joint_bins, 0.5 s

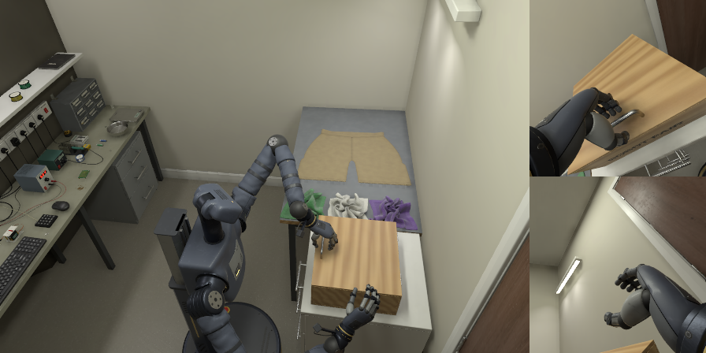R joints 40 35 -42 91 -156 -30 -95, 603 -81 268, 17 97 20, 59 -26 76, 57, tips 15 11 124, 21 83 125, 4 83 125, -12 84 122, -28 86 109. L joints -36 136 46 133 77 -59 88, 452 167 176, 0 0 -100, -100 1 0, 40, tips 15 -19 124, 21 -74 125, 4 -74 125, -12 -75 122, -28 -79 110. Torso joints 591. Base. Camera 481 -882 1517, -18 72 -67, 98 18 -7

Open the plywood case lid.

128 128 128 128 128 128 128 153 128 128 128 128 128 128 128 128 128 128 128 128 128 128 128 127 128 127 129 126 129 130 95 128 128 128 128 128 128 128 128 128 128 128 128 128 130 128 128 128 128 128
